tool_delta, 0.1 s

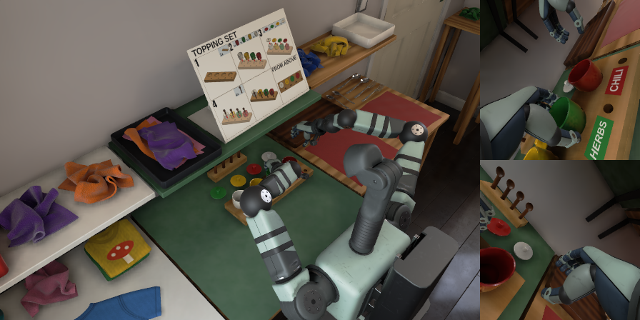R 230 1047 1226, -14 98 15, -66 -20 72, 44, tips 12 11 105, 18 68 105, 3 68 105, -11 69 102. L 124 1111 1092, -7 97 25, 26 26 -93, 57, tips 12 -5 105, 18 -75 106, 4 -75 105, -10 -71 102. Base. Camera 1165, -1 69 73, 100 1 0

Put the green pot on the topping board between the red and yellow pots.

R500500500500500500501t500500500i500500500m500500500r500500500 L501502502500500500485t502480498i499511500m501508499r500500500 B500500500
